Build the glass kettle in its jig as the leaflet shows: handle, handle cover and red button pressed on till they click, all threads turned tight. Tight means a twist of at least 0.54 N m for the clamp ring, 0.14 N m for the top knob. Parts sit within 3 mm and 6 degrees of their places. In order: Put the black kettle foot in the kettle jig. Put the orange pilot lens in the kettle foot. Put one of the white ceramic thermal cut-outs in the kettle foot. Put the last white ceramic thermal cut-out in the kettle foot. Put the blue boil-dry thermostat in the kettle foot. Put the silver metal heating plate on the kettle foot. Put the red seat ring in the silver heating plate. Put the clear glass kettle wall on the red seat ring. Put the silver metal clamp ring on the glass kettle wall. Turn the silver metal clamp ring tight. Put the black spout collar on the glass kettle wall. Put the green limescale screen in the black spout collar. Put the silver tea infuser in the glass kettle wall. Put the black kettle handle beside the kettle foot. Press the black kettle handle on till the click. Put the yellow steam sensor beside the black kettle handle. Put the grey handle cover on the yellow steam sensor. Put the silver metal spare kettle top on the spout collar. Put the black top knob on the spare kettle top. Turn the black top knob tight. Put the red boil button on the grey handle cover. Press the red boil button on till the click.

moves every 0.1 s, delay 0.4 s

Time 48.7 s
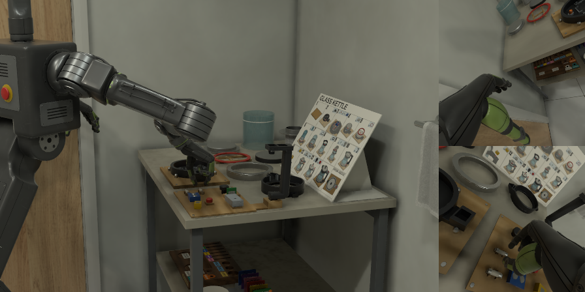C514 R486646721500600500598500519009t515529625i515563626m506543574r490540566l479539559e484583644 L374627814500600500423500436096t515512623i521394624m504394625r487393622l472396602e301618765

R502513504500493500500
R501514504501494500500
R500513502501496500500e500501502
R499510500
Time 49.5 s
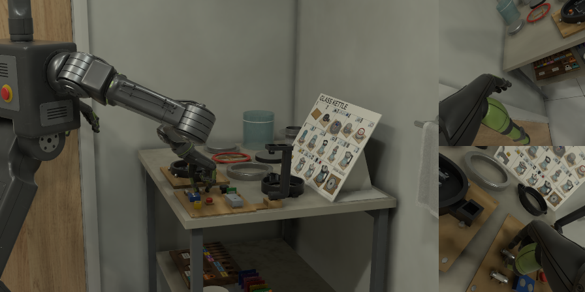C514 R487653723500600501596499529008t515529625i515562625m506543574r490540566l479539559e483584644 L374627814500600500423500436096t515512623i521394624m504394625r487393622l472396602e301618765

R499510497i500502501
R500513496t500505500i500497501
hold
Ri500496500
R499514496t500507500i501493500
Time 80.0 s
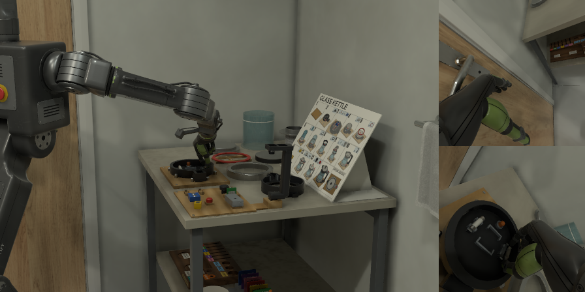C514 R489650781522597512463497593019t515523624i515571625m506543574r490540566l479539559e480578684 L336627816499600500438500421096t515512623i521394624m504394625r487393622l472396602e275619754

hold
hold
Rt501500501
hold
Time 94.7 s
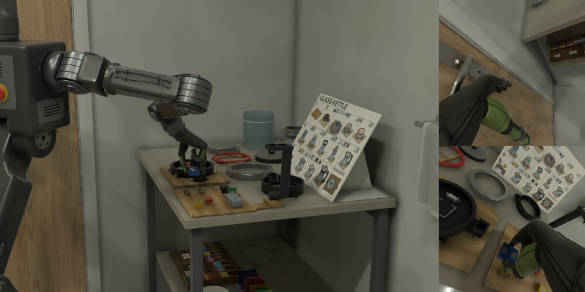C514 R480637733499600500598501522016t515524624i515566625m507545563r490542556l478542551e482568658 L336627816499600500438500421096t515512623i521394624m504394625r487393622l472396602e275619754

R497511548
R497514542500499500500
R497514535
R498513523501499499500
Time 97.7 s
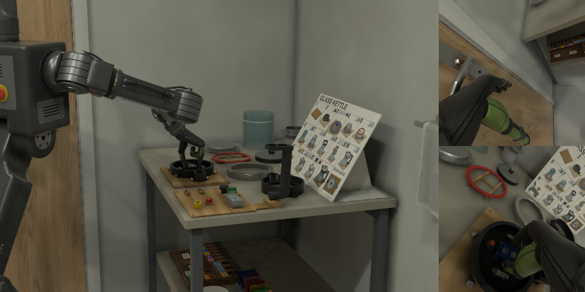C514 R477648776499600500596501527016t515524624i515566625m507545562r490542556l478542551e474583697 L335627816499600500438500421096t515512623i521394624m504394625r487393622l472396602e275619753

Rt500496500i500504500
hold
Rt500499500i500503500m500499502r500500502l500499501
Ri500502500m500498506r500499504l500498504
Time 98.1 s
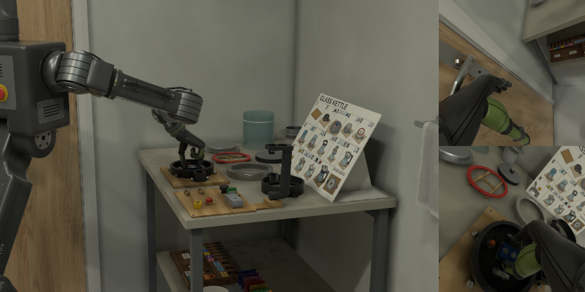C514 R477649776499600500596501528018t515523624i515567625m507545563r490542556l478542551e474583697 L335627816499600500438500421096t515512623i521394624m504394625r487393622l472396602e275619753

R499497499i500502500m500498507r500497504l501497504
R499490499m500499507r500499506l501498505
R499482498500498500500i500501500m499500506
R498474495500494500500e508485492
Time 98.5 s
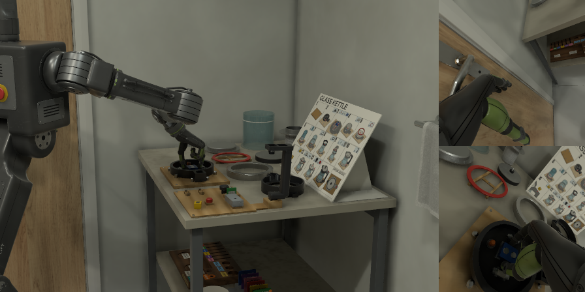C514 R477649776499600500596501528023t515520624i515571625m507545563r490542557l478542551e474583697 L335627816499600500438500421096t515512623i521394624m504394625r487393622l472396602e275619753

R497468492500490500500r500500502l500500502
R495467489500486500500m500500501r500500502
R493470487500483500500l500500502
R493472487500482500500r500500502
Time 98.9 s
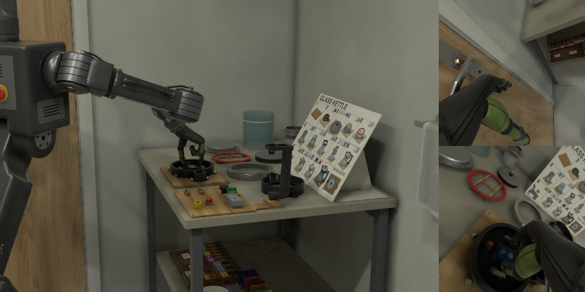C514 R477644776499600500595501530023t515520624i515573625m506543572r490540563l479539557e475582696 L335627816499600500438500421096t515512623i521394624m504394625r487393622l472396602e275619753

R492472487500482500500m500501501
R493471487500482500500
R493472487500482500500
R493472487500482500500
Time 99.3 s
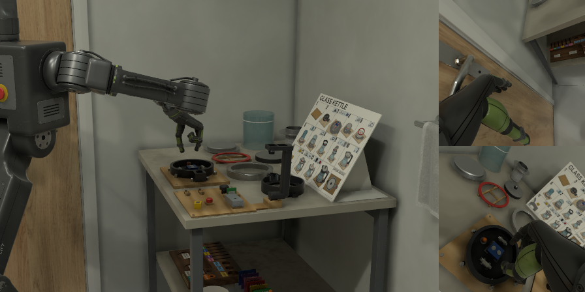C514 R475631772499600500587501550023t515520624i515573625m506543573r490540565l478539559e480574689 L335627816499600500438500421096t515512623i521394624m504394625r487393622l472396602e275619753

R492472487500482500500
R492471488501482500500
R493472487500482500500
R493472487500483500500
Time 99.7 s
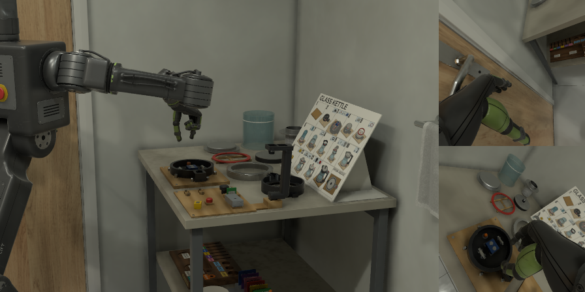C514 R472619766499600500570501571023t515520624i515573625m506544574r490540566l478539559e483568678 L335627816499600500438500421096t515512623i521394624m504394625r487393622l472396602e275619753

R492472487500483500500
R493472488500482500500
R493473488500483500500
R495476492500489500500
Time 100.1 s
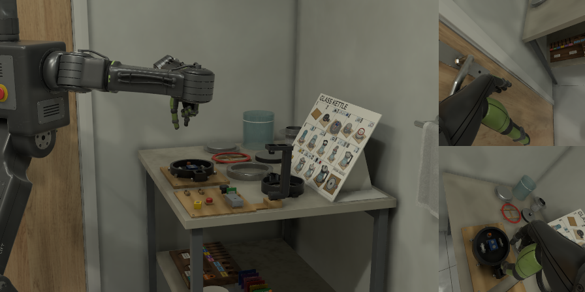C514 R469607761500600500549501587023t515520624i515573625m506544574r490540566l478539559e484563669 L335627816499600500438500421096t515512623i521394624m504394625r487393622l472396602e275619753

R497481496500494500500e500492497
R499489498
hold
hold
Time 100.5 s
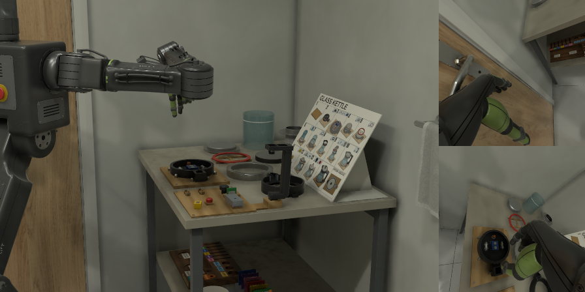C514 R466596756500600500526500596023t515520624i515573625m506544574r490540566l478539559e484559662 L336627816499600500438500421096t515512623i521394624m504394625r487393622l472396602e275619753

hold
hold
Lt500503499i500496498m500498499
Lt500511495i500486493m500492496r500495498l500498499
Lt500518489i500481488m500485491r500487492l499493495
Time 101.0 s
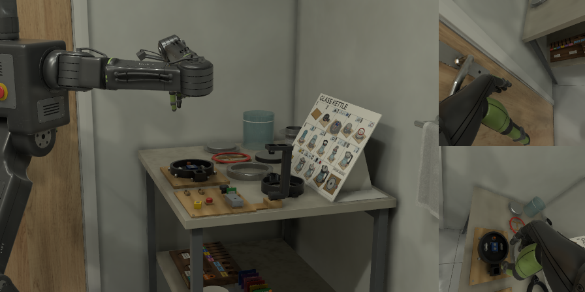C514 R466592756500600500523500597023t515520624i515573625m506544574r490540566l478539559e483557661 L336627816499600500438500421096t515512623i521394624m504394625r487393622l472396602e275618753

Lt504521485i500480486m500484489r500484489l498485488
Lt500514488i500486487m500484487r500484488l498483485
Lt501508493m500489491l499488488
Lt496503497i500496496r500492494
Lt499501499r500495496l499496495
Lt499500499m500499499l499497496
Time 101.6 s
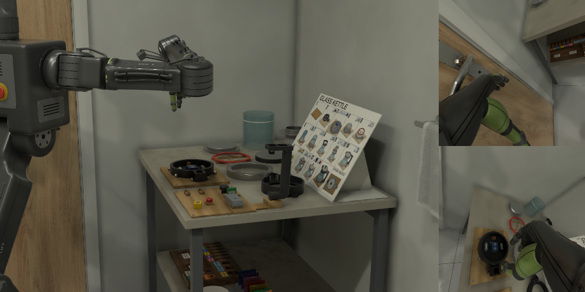C514 R466592756500600500524500597023t515520624i515573625m506544574r490540566l478539559e483557661 L336627816499600500438500421096t516529614i521378615m504381618r487382615l471390598e275618753

B501500499
Ll499497496 B502500497
Ll499497496 B503500495
B504499492
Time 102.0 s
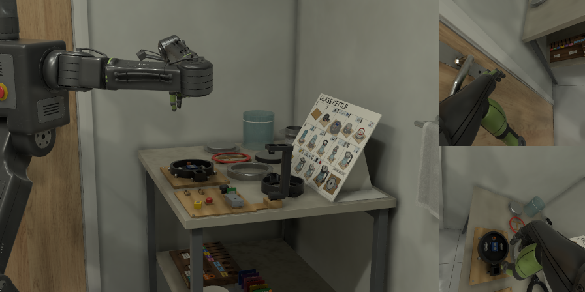C514 R466593756500600500524500597023t515520624i515573625m506544574r490540566l478539559e483557661 L336627816499600500438500421096t515536607i521370607m504370609r487370606l471379589e275618753

B506499490
B507499488
B508499487
B509499486
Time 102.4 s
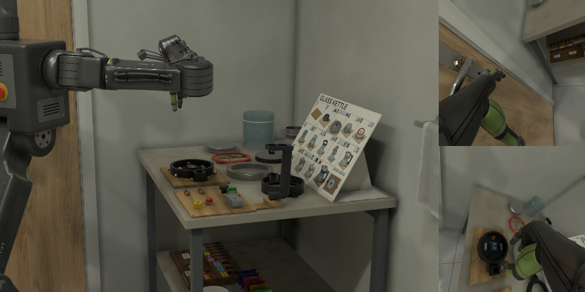C514 R466592755500600500524500597023t515520624i515573625m506544574r490540566l478539559e484557660 L337627817499600500438500422096t515536606i521370607m504369608r487369605l470377586e276618754

B509499485
B510499483
B510499483
B510499483
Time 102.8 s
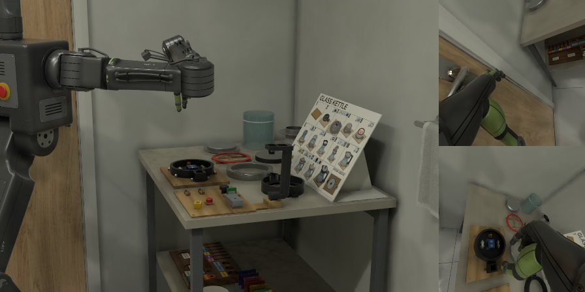C514 R470592754500600500528500596023t515520624i515573625m506544574r490540566l478539559e484557658 L343628820499600501435500424096t515536606i521370607m504369608r487369605l470377586e280619759

B510499483
B511499482
B510499483
B509499485
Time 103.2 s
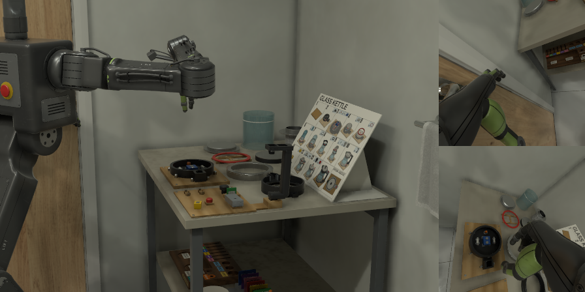C514 R476592751500600500532500595023t515520624i515573625m506544574r490540566l478539559e485557655 L352629823500600501432501427096t515536606i521370607m504369608r487369605l470377586e285619765

B509499486
B508499487
B506499489
B505500491
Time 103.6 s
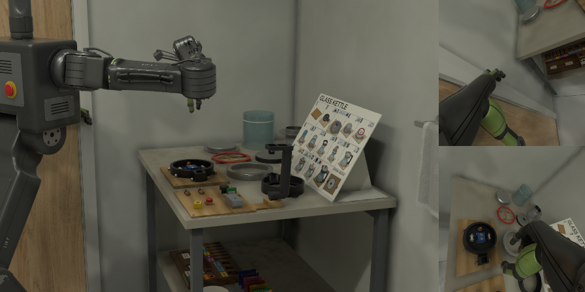C514 R482592749500600500537500593023t515520624i515573625m506544574r490540566l478539559e486557652 L361627827500600502428502430096t515536606i521370607m504369608r487369605l470377586e292619772

B504500493
B503500495
B502499497
B503499496
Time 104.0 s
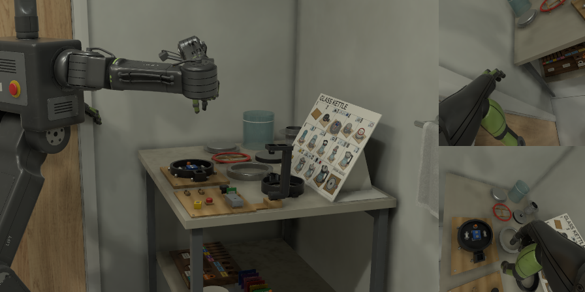C514 R486593747500600500541501591023t515520624i515573625m506544574r490540566l478539559e486557650 L369627830499600501425500434096t515536606i521370607m504369608r487369605l470377586e297618778

B508499487
B517498471
B527497455
B534495442
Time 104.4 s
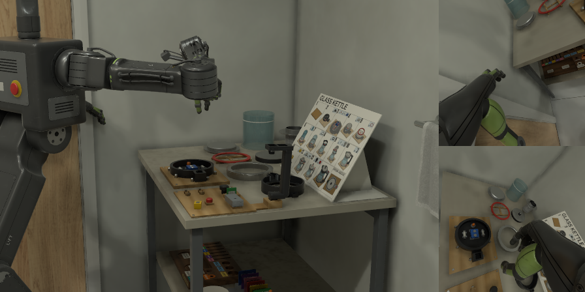C514 R487592746500600500542500591023t515520624i515573625m506544574r490540566l478539559e486557649 L372627831499600500424500435096t515536606i521370607m504369608r487369605l470377586e300618780

B539494434
B541493431
B540494433
B536495440
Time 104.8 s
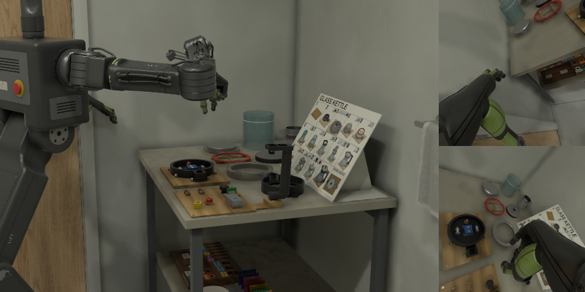C514 R494592739500600500549500587023t515520624i515573625m506544574r490540566l478539559e487557644 L386627833500600501419500441096t515536606i521370607m504369608r487369605l470377586e311618790

B529496451
B520497466
B509498483
hold
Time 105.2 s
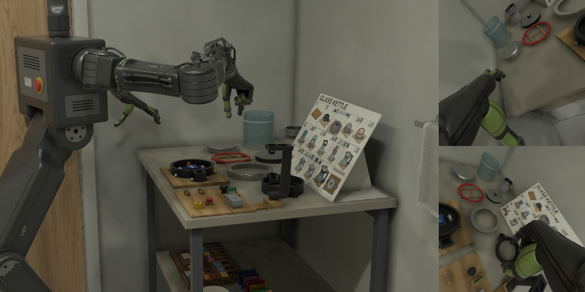C514 R514593725499600500565501576023t515520624i515573625m506544574r490540566l478539559e486557632 L426628838499600500409499458096t515536606i521370607m504369608r487369605l470377586e343618809

hold
hold
hold
hold
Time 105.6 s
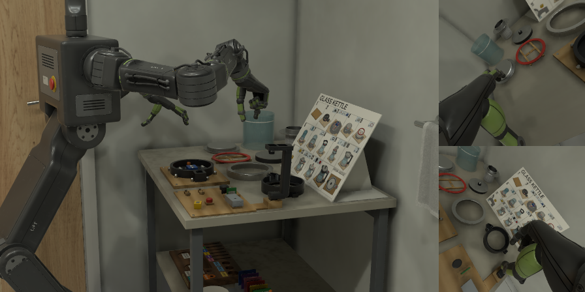C514 R523593714499600500573501568023t515520624i515573625m506544574r490540566l478539559e484557624 L448627836499600501405499468096t515536606i521370607m504369608r487369605l470377586e361618817

hold
hold
hold
hold
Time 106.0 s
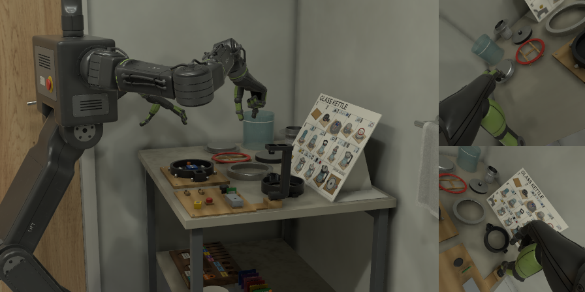C514 R521592714500600500573500568023t515520624i515573625m506544574r490540566l478539559e485557625 L446627836500600501405500468096t515536606i521370607m504369608r487369605l470377586e361618817

L507502504500499500500t500498502i500503502m500503502r500503503l501502502
L517505509500498500500t500496505i500505505m500505505r500506505l501504504
L528508514500497499500t500496505r500506505
L536510518500496499500t500496504i500505504m500505504r500506504
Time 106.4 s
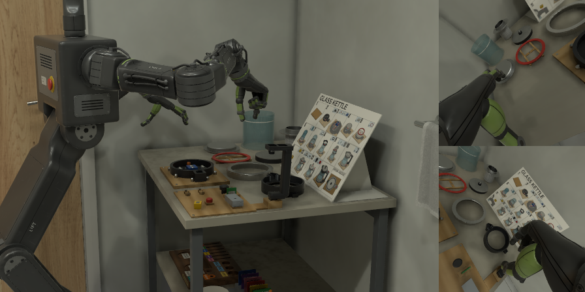C514 R522593714500600500573500568023t515520624i515573625m506544574r490540566l478539559e485557625 L447627836499600501405500468096t515536606i521370607m504369608r487369605l470377586e361618817

L542512521501495499500t500497503i500504503m500504503
L546512523501494498500t500497502i500502501m500501500
L546513523501494498500t500493504i500506503m500503501
L547513524501494498500t500500499i500501501m500501501
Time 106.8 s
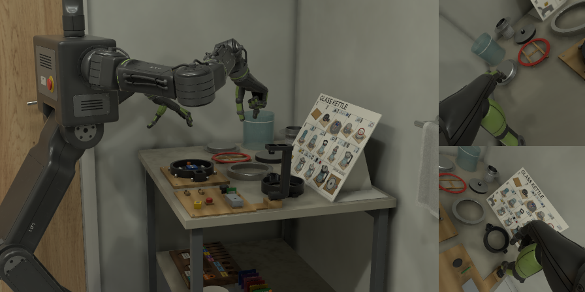C514 R522592714500600500573500568023t515520624i515573625m506544574r490540566l478539559e485557625 L454630840500600500406500466096t515533610i521374611m504373612r487374609l472383592e367618818

L547513524501494498500t500495503i500504502m500502501
L546513524501494498500t500484507i500508504m500505502
L543512522501495498500t500499500i500501500m500501500
L538510520501495498500t500493503i500503501m500503501
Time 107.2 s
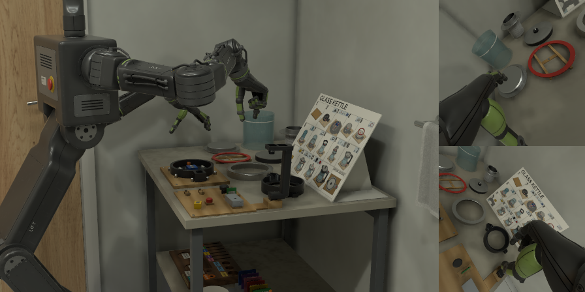C514 R522593714500600500573500568023t515520624i515573625m506544574r490540566l478539559e485557625 L473635849500600500409501459096t515529614i521378614m504377614r487377611l472384593e384616818

L528507515501496498500t500511494i500493496m500497499
L518504510
L507501505501499499500t500508496i500495498
hold
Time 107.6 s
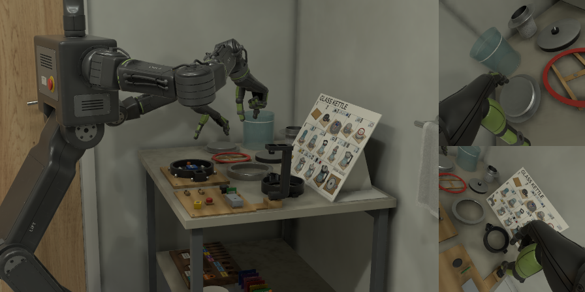C514 R522593714500600500573500568023t515520624i515573625m506544574r490540566l478539559e484557625 L493642859502600501413502452096t515518619i521385617m504381616r487377611l472384593e403608818

L499500500
hold
L499499500
L498499500
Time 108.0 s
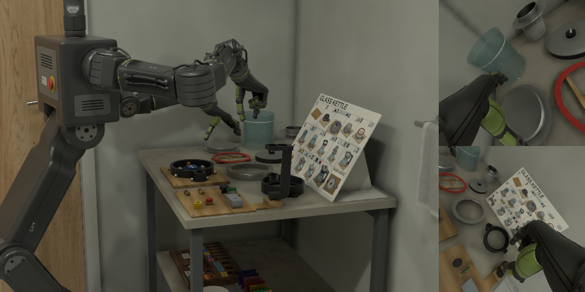C514 R522593714500600500573500568023t515520624i515573625m506544574r490540566l478539559e484557624 L503644863503600501414503449096t515528614i521379614m504378615r487377611l472383593e412601817

L498504501
L498510501
L498514500
L498515499
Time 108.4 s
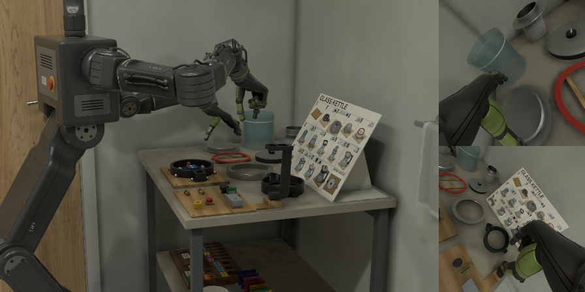C514 R522593714500600500573500568023t515520624i515573625m506544574r490540566l478539559e484557624 L503644863503600502414503448096t515529613i521378614m504378615r487377611l472383593e412601817

L498513499
L499509500
L499504500
L499500500
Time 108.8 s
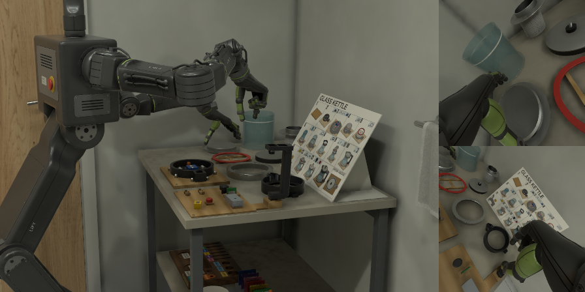C514 R522593714500600500573500568023t515520624i515573625m506544574r490540566l478539559e484557624 L502649864503600502414503448096t515529613i521378614m504378615r487377611l472383593e412602817

hold
Lt500493505i500512508m500511508r500511508l500506505
Lt500488507
Li500511507m500511507r500511508
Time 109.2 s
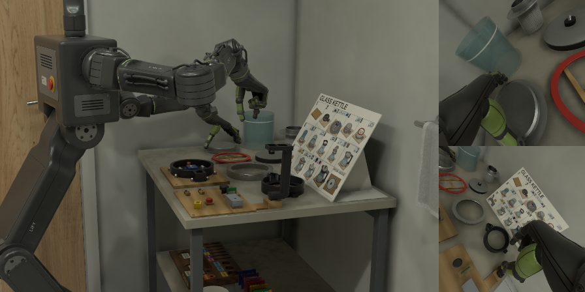C514 R522593714500600500573500568023t515520624i515573625m506544574r490540566l478539559e484557625 L502653863503600502414503448096t515529613i521378614m504378615r487377611l472383593e412602816

Lm500505503l499504502
Lt500499501i500501500m500501500r500506503l499505503
Lt500504497i500503501
Lt500500499i500505502m500502500
Lt500497499i500506502
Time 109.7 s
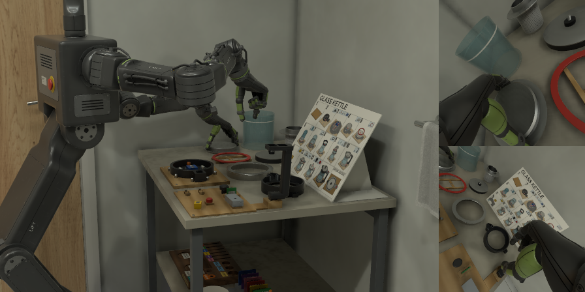C514 R522593714500600500573500568023t515520624i515573625m506544574r490540566l478539559e484557625 L502653863503600502414503448096t515520619i521389621m504388622r487388619l473391599e412602816

Lt500496501m500502501
Lt500494502i500507503m500504502r500503500l499498499
Lm500505502
hold
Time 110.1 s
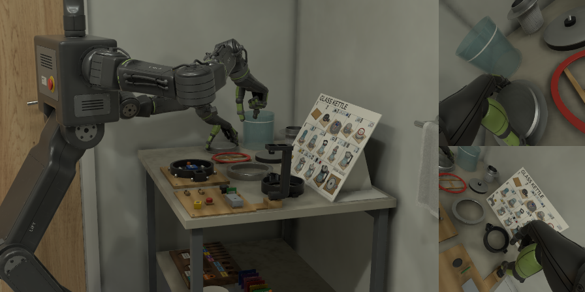C514 R522593714500600500573500568023t515520624i515573625m506544574r490540566l478539559e484557625 L502653864503600502414504448096t515521618i521390622m504389622r487393622l473399604e412602816

Lt499494502i500508503m500505501l500499500
L494500498500499500500
L486500494r500502501
L476501490500499501500
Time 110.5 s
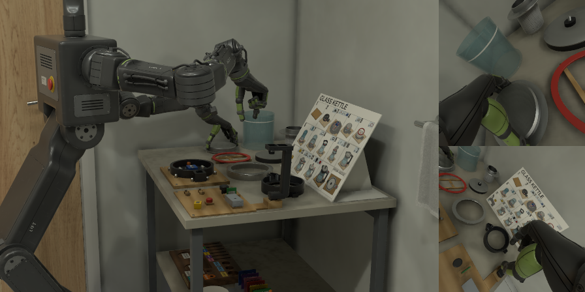C514 R522592714500600500573500568023t515520624i515573625m506544574r490540566l478539559e484557625 L502653863503600502414504448096t516519619i521391623m504390624r487395621l472399604e412602816

L468501486500498501500
L465501482
L466502479499498501500
L468502475499498501500
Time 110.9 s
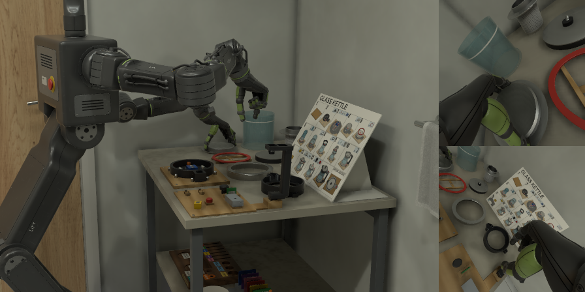C514 R522593714499600500573501568023t515520624i515573625m506544574r490540566l478539559e484557625 L499653862504600502415504448096t516519619i521391623m504391624r487394621l472398604e409605815

L470502472500498501500
L473502470500498501500
L476502468499498501500
L479502465
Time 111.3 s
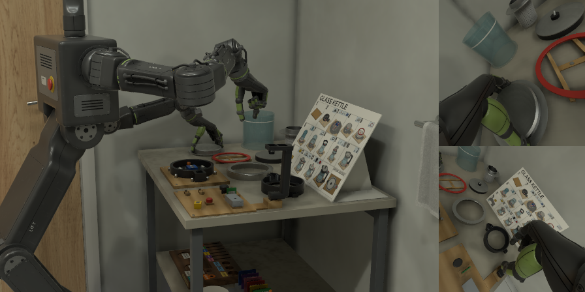C514 R522592714500600500573500568023t515520624i515573625m506544574r490540566l478539559e484557624 L486652854504600502417504445096t516519619i521391623m504391624r487394622l472398604e395616813

L481502463499499501500t498495501r501502501
L484502467
L488502474499499501500
L492502484t497497501i500504502m500502501r501501500
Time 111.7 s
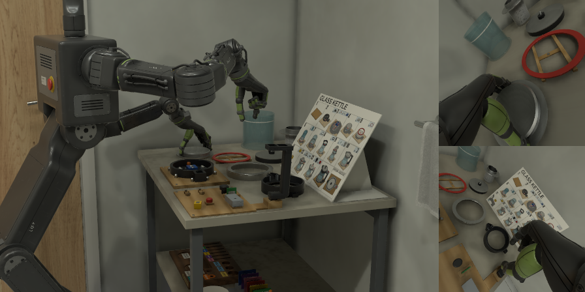C514 R522593714500600500573500568023t515520624i515573625m506544574r490540566l478539559e485557625 L475652842504600503418505442096t515519619i521391623m504390624r487394622l472398604e383623807

L496502492t501500500i499500500m500500501r499500500
Lt499502499i500498499m500498499r500498499l500498498
Lt501504498i500496497m500496497r500496498l500495497
Lt503508496i500491493m500491493r500489493l500491494
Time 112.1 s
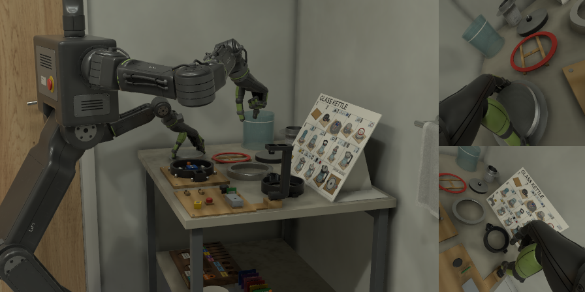C514 R522592714500600500573500568023t515520624i515573625m506544574r490540566l478539559e485557625 L470652830504600503420504441096t514519619i521391623m504390624r487394622l472398604e377627801

Lt500507496i500490492m500490493r500491494l500489492
L499500500500500500500t499502499i500490492r500491494
Lt499499500i500497497m500498499l500494495
L499494500t501501499i500498499m500498499r501494496l499494495
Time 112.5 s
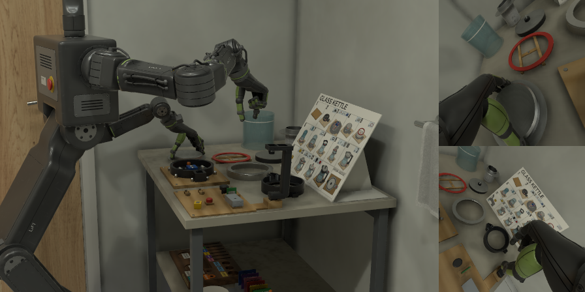C514 R522593714500600500573500568023t515520624i515573625m506544574r490540566l478539559e485557625 L469653829503600502419504441096t514522618i521388622m504387622r487391621l472395601e376628800

L499487501m500499499
L499482501
L499482500t500501499
L499486500
